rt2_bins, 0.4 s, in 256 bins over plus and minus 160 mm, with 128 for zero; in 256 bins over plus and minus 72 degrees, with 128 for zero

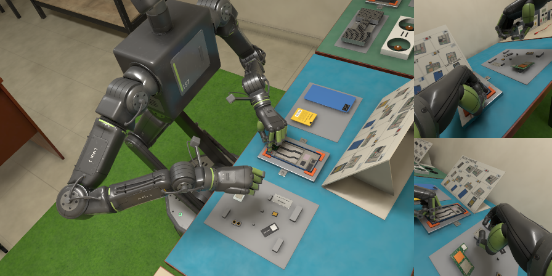R 405 -180 101, 19 45 -87, 84 38 38, 5, tips 17 33 106, 18 62 108, 6 43 74, -10 40 66, -22 39 59. L 363 -16 28, 22 -45 -87, -86 32 -39, 0, tips 21 -44 80, 17 -48 125, 6 -44 74, -10 -40 66, -22 -39 59. Base. Camera 750 -620 1010, -47 43 -77, 81 56 -18

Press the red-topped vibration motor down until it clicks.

0 129 128 128 128 128 128 243 128 128 128 128 128 128 128 128 128 128 128 128 128 128 128 134 144 143 128 128 128 255 128 128 128 128 128 128 128 128 128 128 128 128 128 128 128 128 128 128
